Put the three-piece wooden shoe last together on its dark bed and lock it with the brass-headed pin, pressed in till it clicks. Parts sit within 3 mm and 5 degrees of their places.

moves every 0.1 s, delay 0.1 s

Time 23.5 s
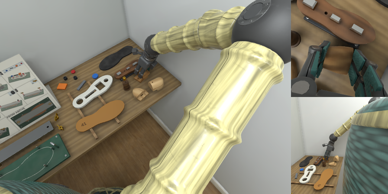C557 R485679405471592526566500575050e548553307

R511496496500513500500
R515500495500516499500
R512503496500511499500
R505505498500504500519
hold
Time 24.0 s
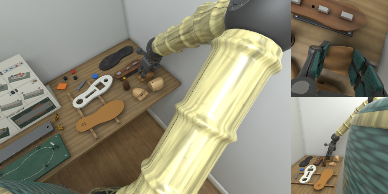C557 R490679403476592531579500561051e543545306

hold
hold
hold
hold
hold
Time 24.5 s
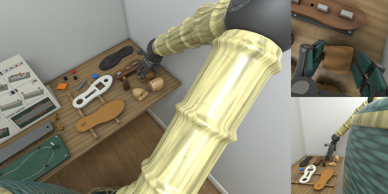C557 R491679404476592531579500561070e543545306

hold
R499492500
R498483497499500498500
R492475485498498494500
R485472472497497489500
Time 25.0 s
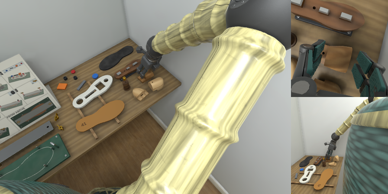C557 R490673401479593530579498562070e539539304

R479480462493496486500
R477491458490495486500
R480500461487495488500
R484504466485496490500
R487505474488497493500
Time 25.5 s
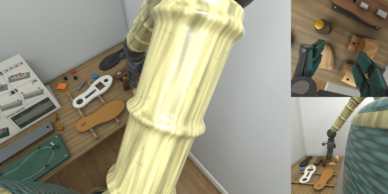C557 R479669381499599511573493568070e515523302

R490505482492498495500
R495503491
R498501497498500499500
hold
hold
